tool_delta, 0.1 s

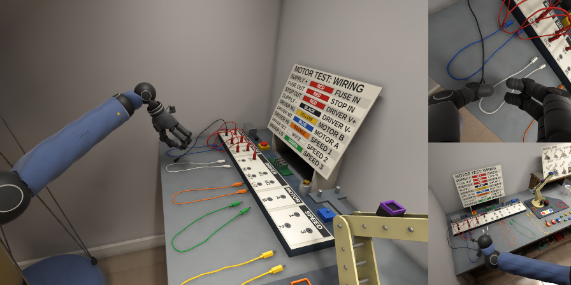R -144 459 824, 40 91 12, 80 -29 -52, 19, tips 0 -21 158, 15 21 160, -15 20 160. Base. Camera 538, 0 47 88, 100 0 0

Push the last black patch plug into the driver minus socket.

R492481505521476495501t500500500i500500500m500500500 B500500500
